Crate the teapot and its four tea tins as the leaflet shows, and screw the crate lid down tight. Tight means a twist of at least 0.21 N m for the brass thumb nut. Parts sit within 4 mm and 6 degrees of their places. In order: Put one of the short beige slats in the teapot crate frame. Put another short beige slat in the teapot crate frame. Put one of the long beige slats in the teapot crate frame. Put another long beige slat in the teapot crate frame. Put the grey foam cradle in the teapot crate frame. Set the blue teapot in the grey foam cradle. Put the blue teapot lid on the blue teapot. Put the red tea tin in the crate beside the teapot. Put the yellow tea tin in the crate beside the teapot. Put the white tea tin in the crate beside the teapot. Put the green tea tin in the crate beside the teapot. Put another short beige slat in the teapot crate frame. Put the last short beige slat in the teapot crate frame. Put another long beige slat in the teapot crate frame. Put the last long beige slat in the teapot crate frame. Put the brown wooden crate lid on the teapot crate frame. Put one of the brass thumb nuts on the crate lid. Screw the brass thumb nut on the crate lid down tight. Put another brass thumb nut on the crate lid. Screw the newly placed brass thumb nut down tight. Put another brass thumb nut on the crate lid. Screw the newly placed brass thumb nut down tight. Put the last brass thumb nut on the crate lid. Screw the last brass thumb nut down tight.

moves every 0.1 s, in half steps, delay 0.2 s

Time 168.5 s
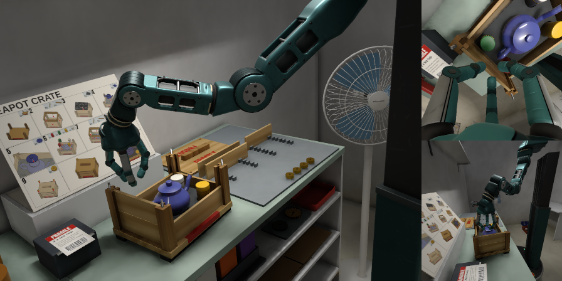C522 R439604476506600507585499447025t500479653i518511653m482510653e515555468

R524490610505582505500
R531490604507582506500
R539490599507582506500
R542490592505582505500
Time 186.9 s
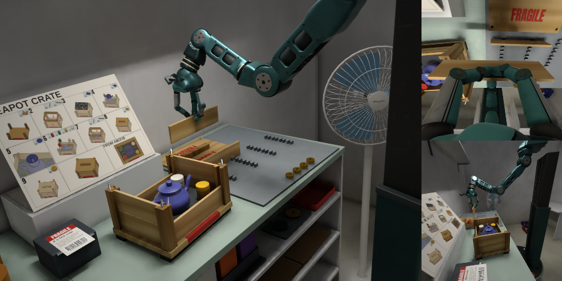C522 R469592540503600497594498533004t500492649i507504650m487508652e532560511

R415502398499496498500t500504498m516491491
R422500394498496500500
R427500391498496500500
R435504390496496499500i492495495m515491491
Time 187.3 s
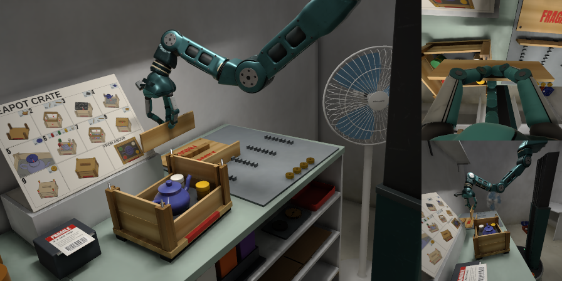C522 R452593522506600496594496535004t500492649i507504649m486508652e521554502

R444512395496496499500
R465530430t500504498m515492492
R486542472i493496495
R499530498
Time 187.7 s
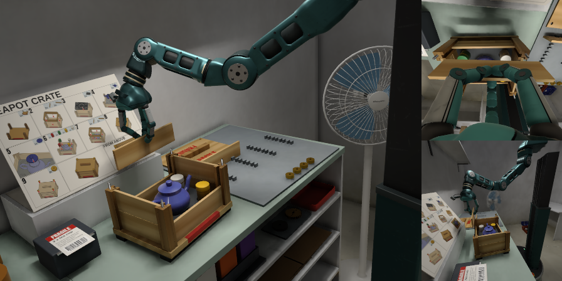C522 R439595499508600494592495538004t500492649i507504650m486508652e514550492

hold
hold
hold
R500504498495496505500
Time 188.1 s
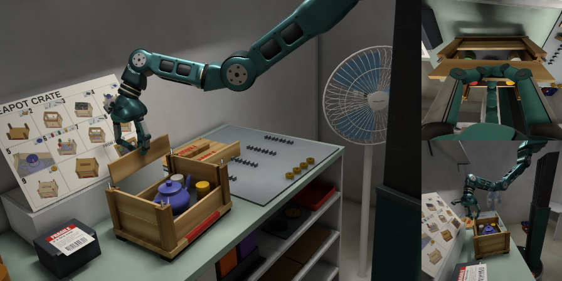C522 R439600498507600494592496538004t500492649i507504649m486508652e514550492

R500508498489494510500
R502510500490494508500
R501508502
R502506500500500500500
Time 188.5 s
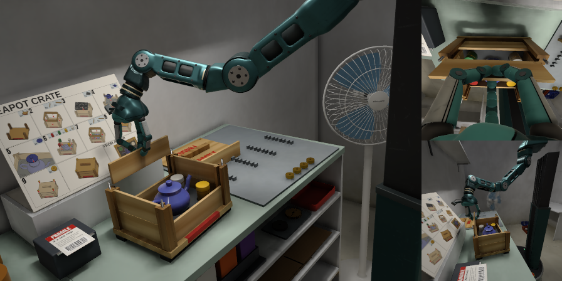C522 R438601498503599489591501540004t500492649i507504649m486508652e516552493

R502506499500504500500
R502506499502502499500
R501506502
R499504504503498497500
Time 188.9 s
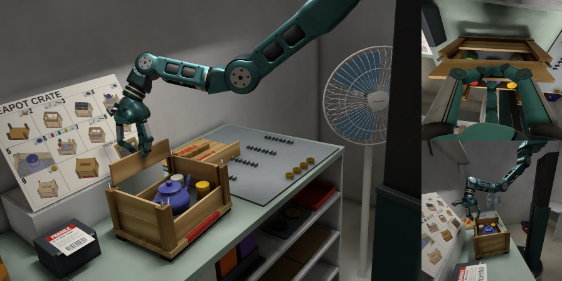C522 R439602498503599488592502540005t500492649i507504649m486508652e516553493

R501504504503500497500
R502504500502498499500
R502504499502498499500
R500504498502500499500
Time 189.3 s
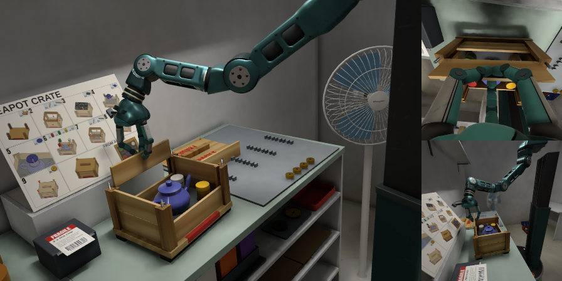C522 R439603498505599491591499541004t500492649i507504649m486508652e516552493

R500502500502502499500i492495495m515491491
R498504500
R498504500
hold
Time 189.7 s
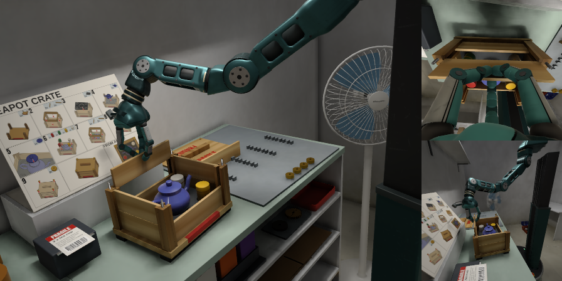C522 R439604498506600492591498541004t500492649i507504649m486508652e515552492

hold
hold
R500526500
R500550500
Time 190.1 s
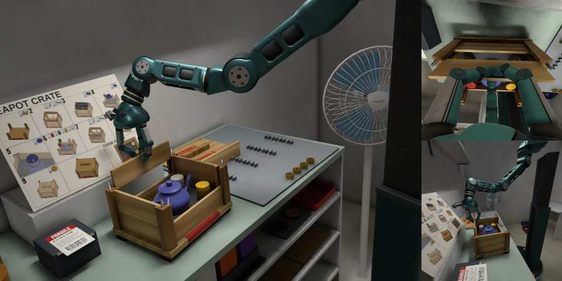C522 R439605498506600492591498541004t500492649i507504649m486508652e515552492

R502562499
R500556500
R500536500
R500512500
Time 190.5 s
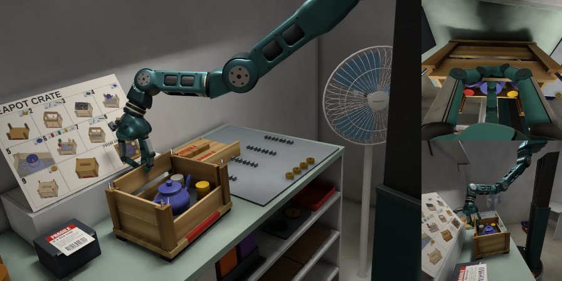C522 R439617498506600492591497541004t500492649i507504649m486508652e515551492

hold
hold
hold
Rt500500499i496498497m511494494
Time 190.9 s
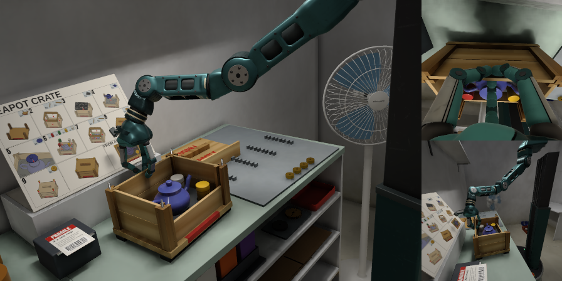C522 R439618498506600492591498541004t500492649i507504649m486508652e515551492

Rt500493502i505503501m502499498
Rt500488503i510506503m496502500
Rt500488503i511507503m495503500
Rt500491502i510506503
R500496500t500497501i504502501
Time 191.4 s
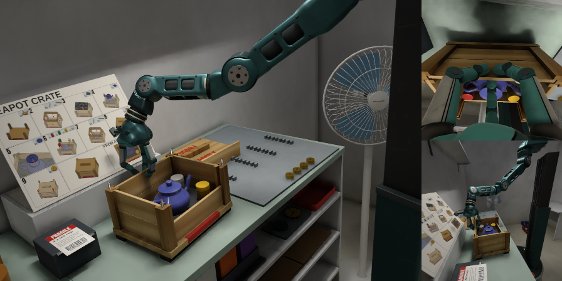C522 R439618498506600492591498541020t500481652i515508651m484509652e515551492

R500478500m499500500
R501456504t500501500
R512444529
R523442559502502500500
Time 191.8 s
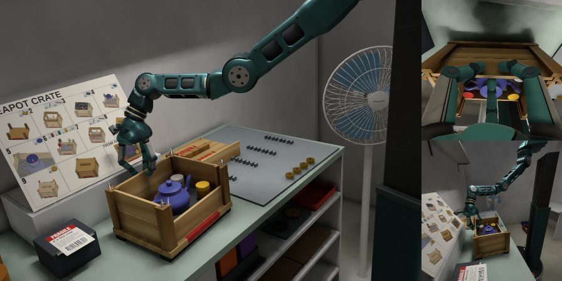C522 R439613498506600492591498541027t500478653i519511653m481511652e515552492

R538454585502504500500
R545472597502504500500
R552484602502504500500
R555492599502504500500
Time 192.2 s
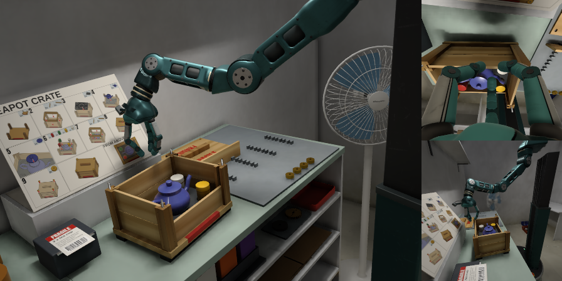C522 R447603517504600494592498538026t500479653i519511653m481511652e520555499

R558506594504504501500
R561520590504504501500
R564534587504504501500
R565544581502504500500
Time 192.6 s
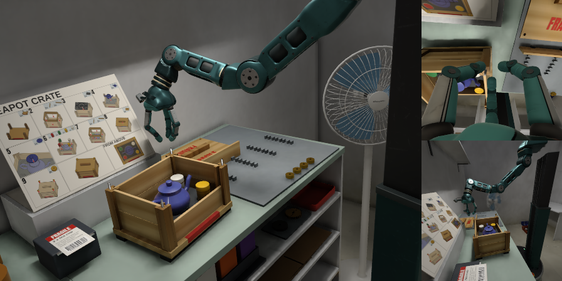C522 R458605534503600496593499536026t500479653i519511653m481511652e528558508

R568548577502504500500
R571548574504504501500
R574548571503506503500
R577550567503506503500
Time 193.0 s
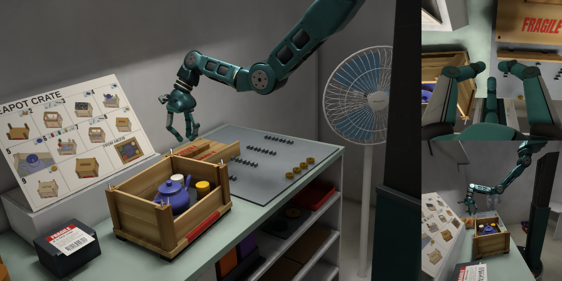C522 R474616553502600498595499533026t500479653i519511653m481511652e537562514

R579550566504504501500
R577548559504504501500
R558546542
R536544523
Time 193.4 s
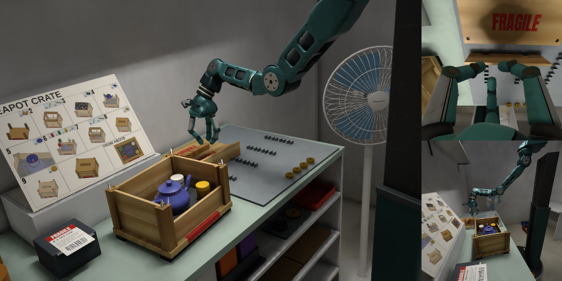C522 R488624564500600500596500530026t500479653i519511653m481511652e546565518

R514526509
R501508502
hold
hold
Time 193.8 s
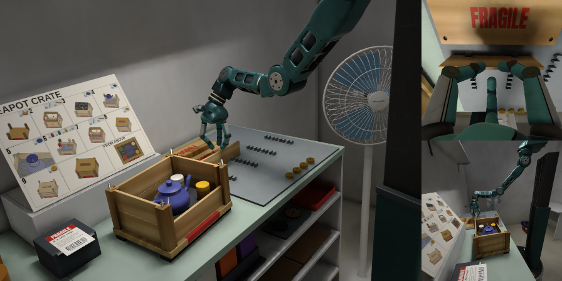C522 R493630568500600500596500529026t500479653i519511653m481511652e548565520

R502518500500502500500
R502536499
R500542498
R500536500
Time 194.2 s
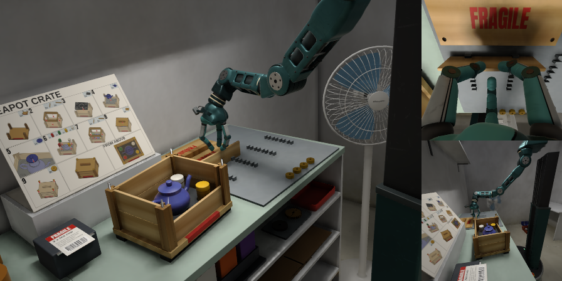C522 R493634567500600500596500528026t500479653i519511653m481511652e548565520

R500522500
hold
hold
hold
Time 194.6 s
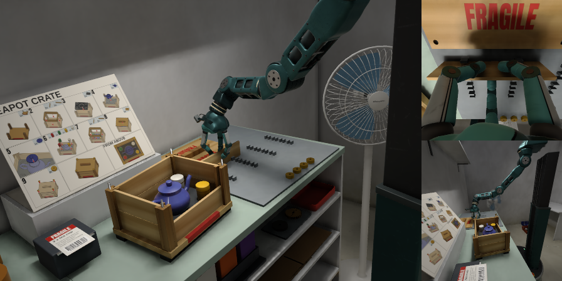C522 R493639567500600500596500528026t500479653i519511653m481511652e547564521

Rt500503500i498499500m502499500
Rt500505500i496497500m504498500
Rt500505500
Rt500505500i495497500m504498500
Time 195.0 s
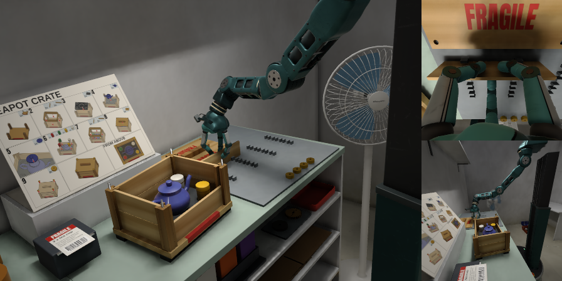C522 R493639567500600500596500528022t500481653i517510653m483510652e547564521

Ri496498500m504498500
Rt500507497i491495496m509495496
Rt500515492i482490489m518489489
Rm518490488
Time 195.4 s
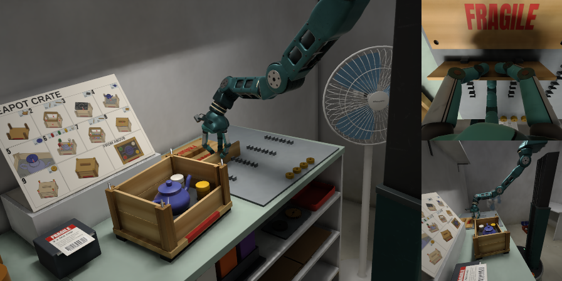C522 R493639567500600500596500528012t500486652i512507652m487508652e547564521

R500496500t500510495i487493492m516491490
R500478500t500507497i490494494m516491491
R499456498t500506497i491495494
R488428483i492495495m515491492
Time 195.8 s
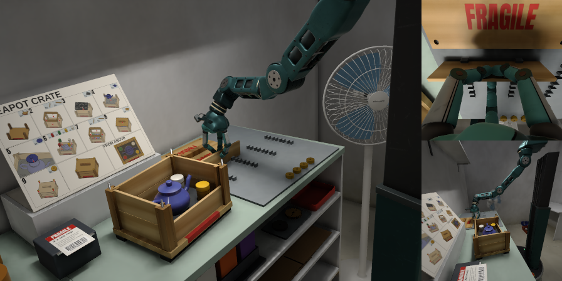C522 R493637567500600500596500528004t500492650i507504649m487508652e548564520

R476408464t500504498i493496496m513492493
R467394449t500503498i495497496m512493493
R463392440499498498500i496497497m511494494
R462392434t500502499i496498498m510494495
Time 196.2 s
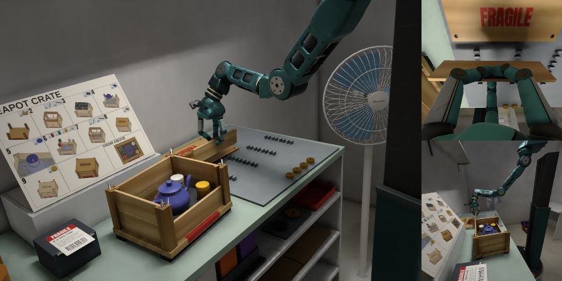C522 R489619561500600501596500528005t500492650i507504650m486508652e548568515

R461394429497498497500
R459410419497496497500t500504498i494496496m513493493
R457432404497496497500
R458464388497496497500t500503498i495497497m512493494
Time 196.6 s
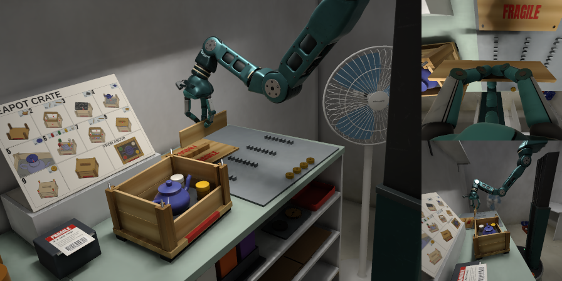C522 R480596544501600499595499531005t500492650i507504650m486508652e541567511

R461488376497496497500m511493494
R469500370497496497500
R477500369497496497500t500504498i494497496m512493493
R487500370497496497500t500505498i493496496m514492493
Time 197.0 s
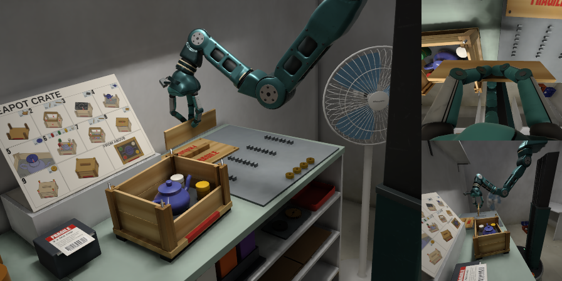C522 R472593517503600498594498533005t500491650i507504649m486508652e537569500

R493500369497496497500m514492492
R501500371499496498500t500505497
R509500371497496497500t500504498
R519506373497496497500i494497496m512493493
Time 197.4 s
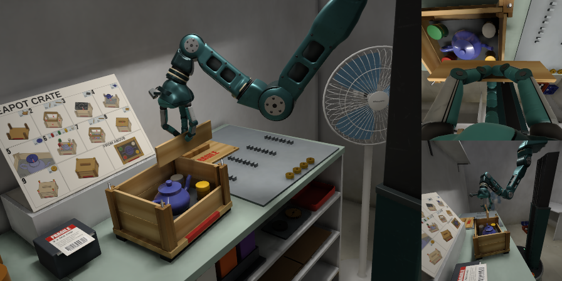C522 R471593493505600497593496536005t500492650i507504650m486508652e537573487

R525514385497496497500t500503499i495497497m512493494
R519530426
R509538469498498500500m511493494
R501530496t500502498i496498497m511494494
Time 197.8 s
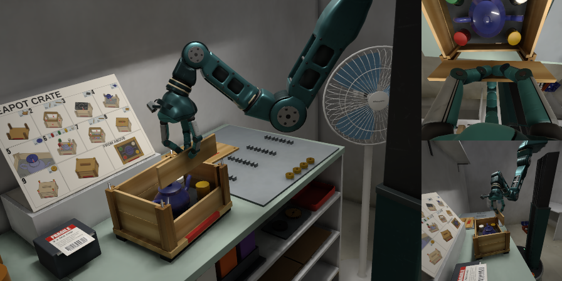C522 R475598470507600495592495538005t500492650i507504650m486508653e541576476

Rt500502499i497498498m510494495
Rt500501499m509495495
Rt500503498i495497497m511493493
Rt500504498i494496497m513493493
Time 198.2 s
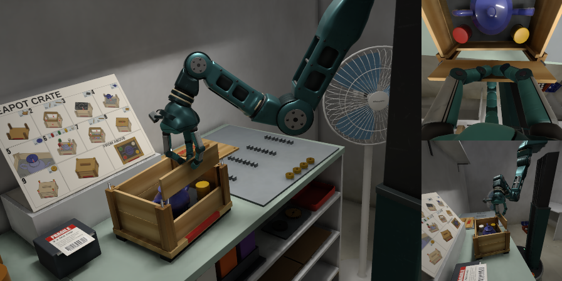C522 R475601470507600495592495539006t500491650i507504649m486508652e543577476

R502502499493498504500t500505498i493496496m514492493
R502504500486498507500t500507497i490495494m516491491
R501508502488498506500
R500508502t500505497i492495495m515492492
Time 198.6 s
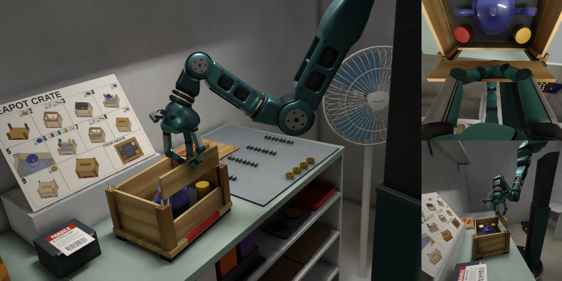C522 R475601469505599490592500539005t500492650i507504649m486508652e545578477

R500508498500500500500t500504498i494496496m513493493
R503508497500502498500t500503498i495497497m512493494
R504508501502502499500i496497497m511494494
R503506505502500499500t500502499i496498498
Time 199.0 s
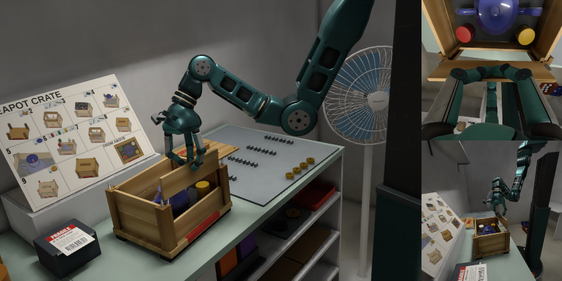C522 R476603469504599488592501539005t500492650i507504649m486508652e546579477

R501504504502500499500
R500502502503500497500t500503498i495497497
R500502500503498497500
R500502498502498499500
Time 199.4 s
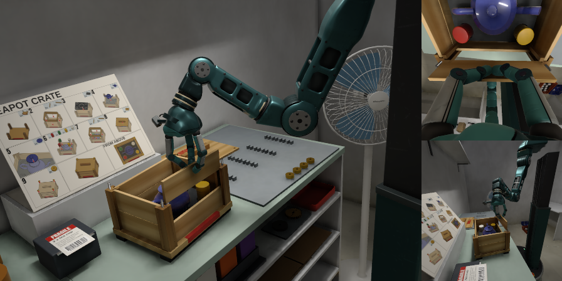C522 R476604470506599490592499539005t500492650i507504650m486508652e546579477

R500504498502500499500t500504498i494497496m513493493
R500504500t500505497i492495495m514492492
R498504500t500506497m515491491
R498504500
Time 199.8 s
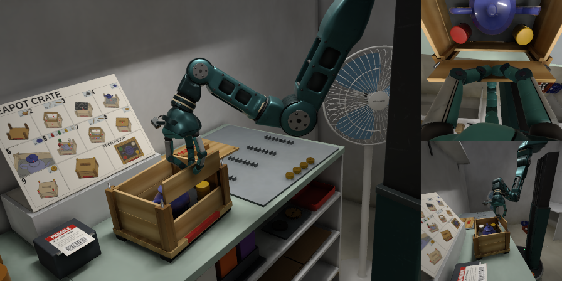C522 R476605470507599492592497540005t500492649i507504649m486508652e546579477

Ri491495494
hold
R500500498
Ri492495495
R500504500
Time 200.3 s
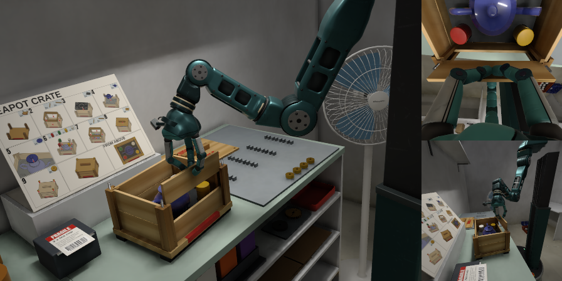C522 R476605470507599492592497540005t500492649i507504649m486508652e546579477

R500526500502500500500
R500550500504500499500
R500560498504500499500
R500556498
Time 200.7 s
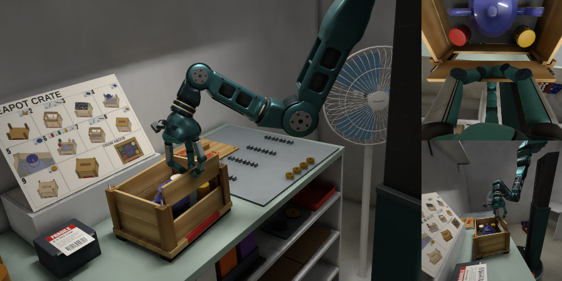C522 R476612470508599494592495540005t500492649i507504649m486508652e548579476

R500536500502500500500
hold
hold
hold
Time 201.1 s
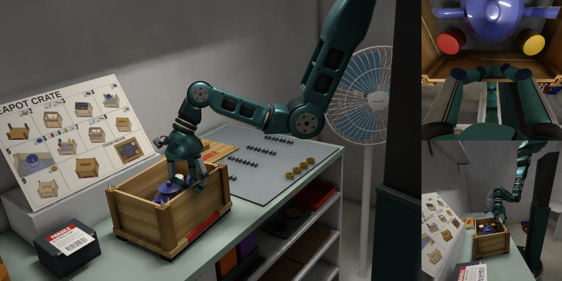C522 R475618469508600495592495540005t500492649i507504649m486508652e550580476

Rm514492492
Rt500501499i497498497m510494494
Rt500493501i505503501m502499498
Rt500488503i510506503m496502500
Rt500488503i511506503m496503500
Rt500492502i510506503m495503501
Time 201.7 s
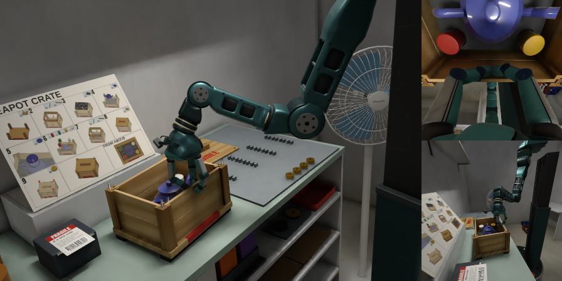C522 R475618470508600495592495540009t500489650i509505649m486508652e550580476

Rt500497501i504502502m498501501
R500490500i501500500
R500478500t500501500i499499500
R500470500
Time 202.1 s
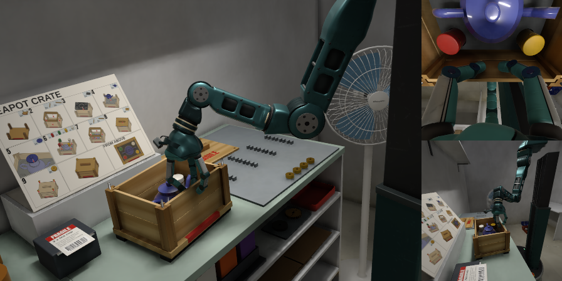C522 R476618470508600495592495540027t500479653i519511653m482511653e550580476

R500470500
R500480500
hold
hold
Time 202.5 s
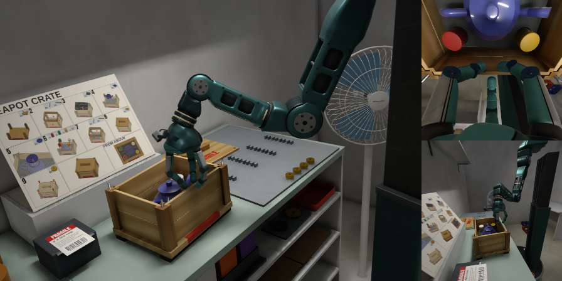C522 R475613470507600495592495540025t500479653i518510653m482510653e548580476

hold
R496478509t500495500i504502500m496502500
R486456525501500502500t500490500i508505500m492505500
R466448560503502505500
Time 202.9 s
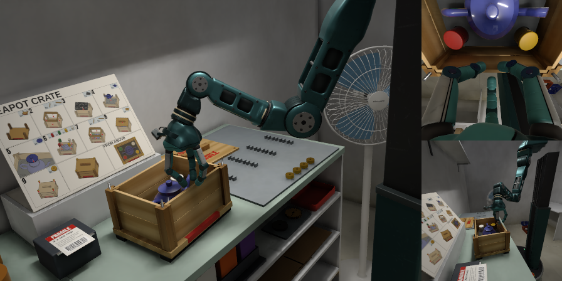C522 R475611470508600495592495540027t500478653i519511653m481511653e547579476

R452454592505502505500
R447456615505504505500
R451458622505504505500
R459460622505504505500
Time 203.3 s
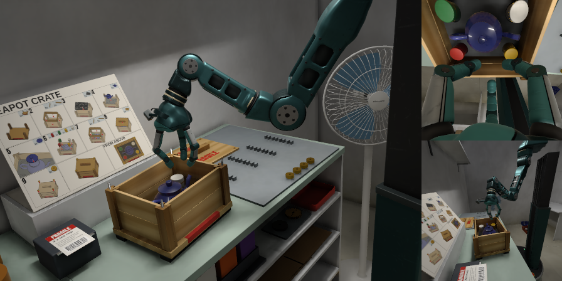C522 R466601487504600498593497538044t500470653i526515653m474515653e537574483

R465458623507504506500
R473458623506504508500
R479458626506502508500
R487460628506502508500
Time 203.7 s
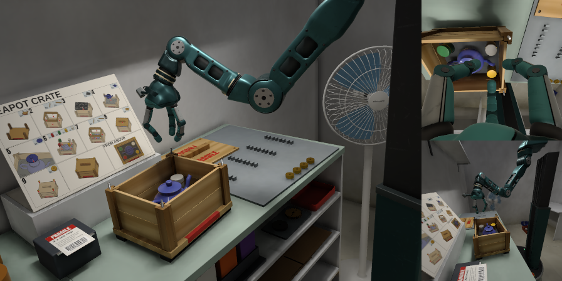C522 R459592513500600501594500535044t500469653i526515653m474515653e529565496

R491458629505504505500
R499458629505504505500
R505458628504504507500
R514460626506504508500
